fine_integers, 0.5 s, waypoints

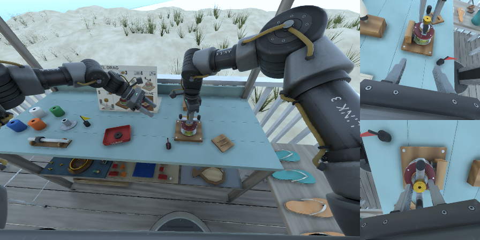R 582 -43 136, 0 0 -100, 98 20 0, 36. L 593 149 169, -3 -70 -71, -100 5 0, 61. Base. Camera 131 1 574, 70 1 -72, 2 -100 0
58209,-4346,13563,-19862,-24308,-36,3624,59255,14925,16905,17122,-18015,7065,6112,0,0,0

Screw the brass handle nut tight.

58164,-4347,13544,-4662,-31044,-46,3624,59239,14934,16897,17123,-18016,7069,6112,-2,0,-3
